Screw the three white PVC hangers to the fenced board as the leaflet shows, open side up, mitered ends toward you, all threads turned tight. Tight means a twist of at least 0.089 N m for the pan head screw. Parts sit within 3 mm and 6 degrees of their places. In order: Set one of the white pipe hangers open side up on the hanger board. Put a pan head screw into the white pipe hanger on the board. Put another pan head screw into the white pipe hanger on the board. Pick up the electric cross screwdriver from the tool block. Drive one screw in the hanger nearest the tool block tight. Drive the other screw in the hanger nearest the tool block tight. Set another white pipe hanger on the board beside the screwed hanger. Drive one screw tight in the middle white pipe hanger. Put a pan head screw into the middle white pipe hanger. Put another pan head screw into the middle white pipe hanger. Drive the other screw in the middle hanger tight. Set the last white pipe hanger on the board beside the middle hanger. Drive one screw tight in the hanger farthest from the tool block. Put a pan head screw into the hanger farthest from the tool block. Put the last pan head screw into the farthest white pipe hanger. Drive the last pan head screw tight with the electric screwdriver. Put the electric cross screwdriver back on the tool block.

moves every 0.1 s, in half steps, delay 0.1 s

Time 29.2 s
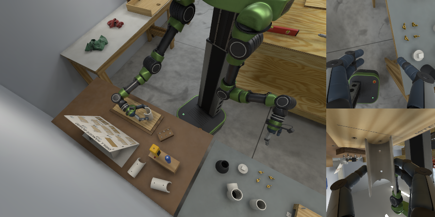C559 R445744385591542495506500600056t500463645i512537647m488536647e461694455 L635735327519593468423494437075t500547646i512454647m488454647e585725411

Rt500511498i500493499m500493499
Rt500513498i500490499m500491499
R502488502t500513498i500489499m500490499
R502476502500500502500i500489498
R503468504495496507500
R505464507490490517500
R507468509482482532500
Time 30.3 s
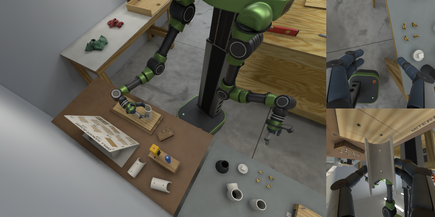C559 R446738386582557498496509600054t500465645i512537647m488536647e467701458 L635735327519593468423494437075t500547646i512454647m488454647e585725411

R514490514468464560500
R514494514468464560500
R514498514468464560500
R515504512468466560500
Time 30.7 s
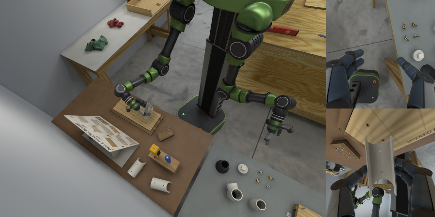C559 R447737387560580500473520594054t500465645i512537647m488536647e475707460 L635735327519593468423494437075t500547646i512454647m488454647e585725411

R514508514468464560500
R514512514468466560500
R516516514468464560500
R516522514468466560500
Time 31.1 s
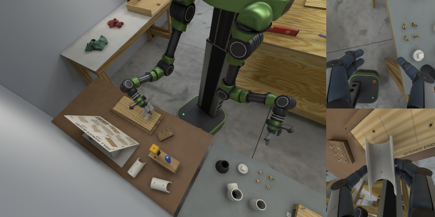C559 R449738389527596493447521582054t500465645i512537647m488536647e484713465 L635735327519593468423494437075t500547646i512454647m488454647e585725411

R514526516470466561500
R514530516470468559500
R512530516473470553500
R511528511476474543500
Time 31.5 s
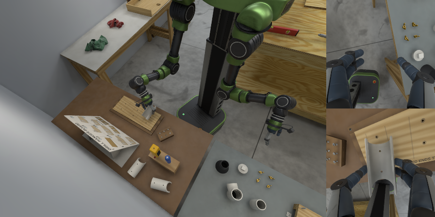C559 R450742390498598480427512568054t500465645i512537647m488536647e494719473 L635735327519593468423494437075t500547646i512454647m488454647e585725411

R509522509481478536500
R507518509487484527500
R505512507492490519500
R503508504495494511500
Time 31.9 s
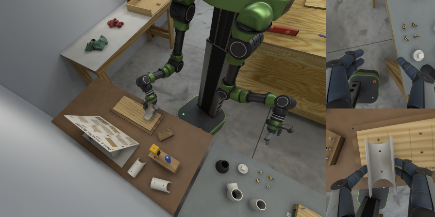C559 R451746391480593468418502557054t500465645i512537647m488536647e502722480 L635735327519593468423494437075t500547646i512454647m488454647e585725411

hold
R502500502
hold
hold
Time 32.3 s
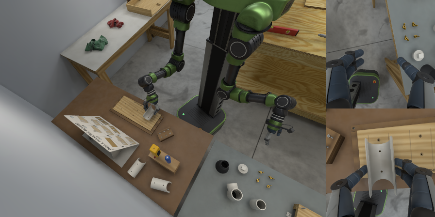C559 R451748392477591465416499555054t500465645i512537647m488536647e504723482 L635735327519593468423494437075t500547646i512454647m488454647e585725411

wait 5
R490502485
R482508469498500502500
R475510459
R475512459
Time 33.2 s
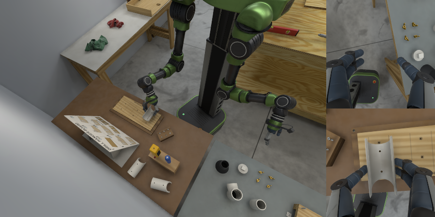C559 R450748389476591465416499555054t500465645i512537647m488536647e503722481 L635735327519593468423494437075t500547646i512454647m488454647e585725411

R480512467500500502500
R488514480
R493512491
R498512498
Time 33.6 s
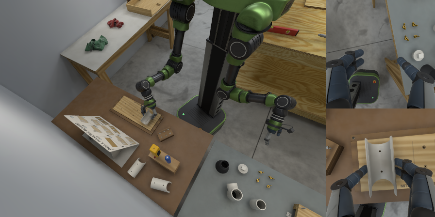C559 R447750384476591465416499555054t500465645i512537647m488536647e500721477 L635735327519593468423494437075t500547646i512454647m488454647e585725411

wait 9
R500500502t500507499i500494499m500494499
Rt500501500i500499500m500499500
Rt500499500i500501500m500501500
Rt500497500i500503500m500503500
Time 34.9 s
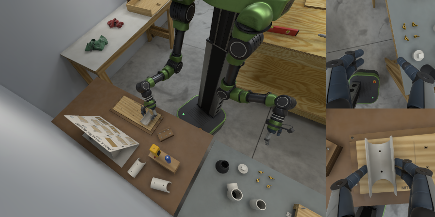C559 R447752383476590465416499555055t500464645i512537647m488536647e499721477 L635735327519593468423494437075t500547646i512454647m488454647e585725411

Rt500496500i500504500m500504500
Rt500492500i500507500m500507500
Rt500492500m500507500
hold
Rm500502500
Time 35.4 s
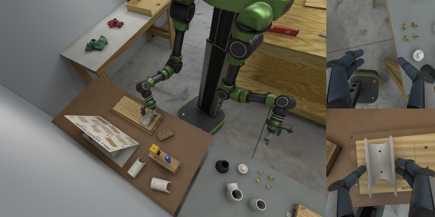C559 R446752383476591465416499555070t500456645i512544647m488543647e499721477 L635735327519593468423494437075t500547646i512454647m488454647e585725411

hold
R501494504 L502498500499504496500
R503484506 L503496494497512490500
R505468509 L506494485497524479500
R508450513 L509490475494538467500
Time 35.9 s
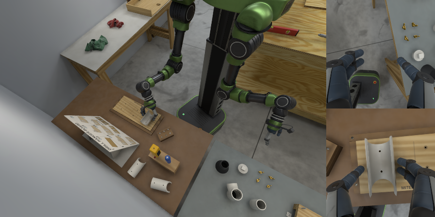C559 R446752383476590465416499555074t500454645i512545647m488545647e499721477 L635735327519593467422494438075t500547646i512454647m488454647e585725411

R511436511497494508500 L508488467491548459500
R514428502491482521500 L503484460490556454500
R517432490485470536500 L495482457488558452500
R517444480480460546500 L486480454488562452500
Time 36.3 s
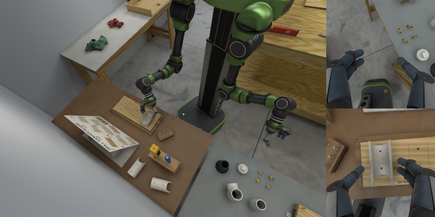C559 R448744385475590464416498554074t500454645i512545647m488545647e500721477 L636734322528587460412506454075t500547646i512454647m488454647e586725409

R516454472479454554500 L476478453486562452500
R514462468479450556500 L466476449486562452500
R512466465481448558500 L456476450486562454500
R513468463483448558500 L448478451488564454500
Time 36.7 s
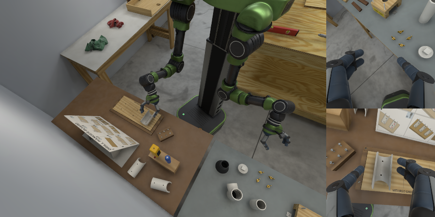C559 R450735380462576448409478534074t500454645i512545647m488545647e503722479 L633731314533575442406531486075t500547646i512454647m488454647e586725409

R513466463482448560500 L440478452487564456500
R513466463484448561500 L431478455487566456500
R513466463484446561500 L423478456485566456500
R511468463487446559500 L414480459485566458500
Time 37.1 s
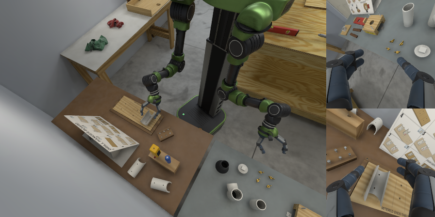C559 R451730375458560432412455515074t500454645i512545647m488545647e505723480 L626728307529564429414550510075t500547646i512454647m488454647e586725409

R511468463488446559500 L408482462485566458500
R511466461488448559500 L399482467485566460500
R511466463490448561500 L395484471485566460500
R511464463490448561500 L388486476485566460500
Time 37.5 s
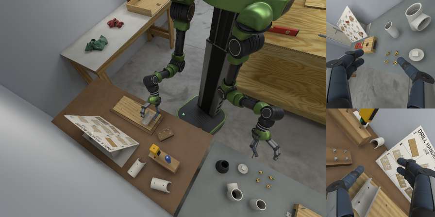C559 R453724367464541416432427494074t500454645i512545647m488545647e505722479 L611724299513552415439571534075t500547646i512454647m488454647e585725410

R509464463492448562500 L383488481487568460500
R509464461494448560500 L379490487487568460500
R507466461494448560500 L374492492487568462500
R509466461496448560500 L372496496485568462500
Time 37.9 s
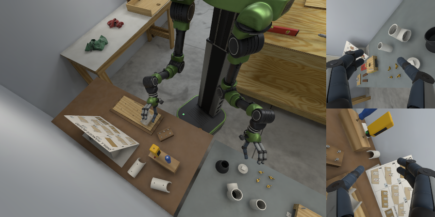C559 R454720362476529407459411483074t500454645i512545647m488545647e503722476 L595722296495545411465583544075t500547646i512454647m488454647e585725410

R509464463496448562500 L369498502485568462500
R509464463498448562500 L368500507485570462500
R509462463498448562500 L367502515487570462500
R507464461500448563500 L368504520487570462500
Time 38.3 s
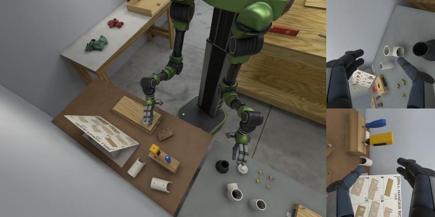C559 R456714355494522403494403478074t500454645i512545647m488545647e500720471 L575722295472542414500590543075t500547646i512454647m488454647e585725411

R507464461502450563500 L368508526486568464500
R507462461502450563500 L369510530486568464500
R509462461504450563500 L369514534486570464500
R509462463504450563500 L372516538487570462500
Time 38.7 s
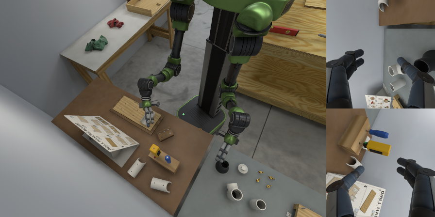C559 R457708348516525404537409482074t500454645i512545647m488545647e496716464 L551723299448544427535589529075t500547646i512454647m488454647e585725409

R509462463506450563500 L374518542487570462500
R509462463506450563500 L377518547487570462500
R509462461508452564500 L381520551486568464500
R511462461510452564500 L384522554486568464500
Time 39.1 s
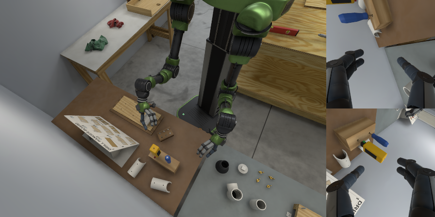C559 R459704343529534411564424492074t500454645i512545647m488545647e492711455 L534726304435550443556582508075t500547646i512454647m488454647e584725406

R511462461512452564500 L390522555486568464500
R511460461514452562500 L394524557487570462500
R511460461516450563500 L398524558487570462500
R511460461519450561500 L402524558487568462500
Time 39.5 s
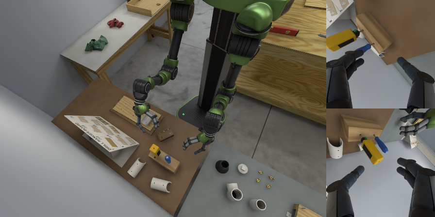C559 R460698336537553424588453510074t500454645i512545647m488545647e490705446 L514730314429562466570567476075t500547646i512454647m488454647e580725402

R511462461520450561500 L406526559487568462500
R511462461523452559500 L412524559485568462500
R513460461525450558500 L416524558485568462500
R513460461527450556500 L420524556485568462500
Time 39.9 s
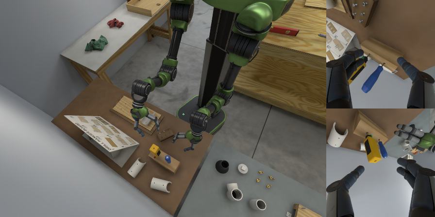C559 R462693329536572440593480531074t500454645i512545647m488545647e489695435 L499735323434574486568550446075t500547646i512454647m488454647e575724398

R513460461531450554500 L425522553485566460500
R513462461534450553500 L429522551485566460500
R513464461536450551500 L431520550485566460500
R513464463538448549500 L433518548485566460500
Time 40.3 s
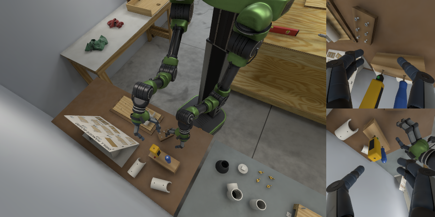C559 R463688323525589462584499554074t500454645i512545647m488545647e490683423 L488739331449586501552531421075t500547646i512454647m488454647e567722395

R514468466539450543500 L438516545483566460500
R512470471536456537500 L440514541483566460500
R511476477530464530500 L443510537481564459500
R508480485525472523500 L443508533481564459500
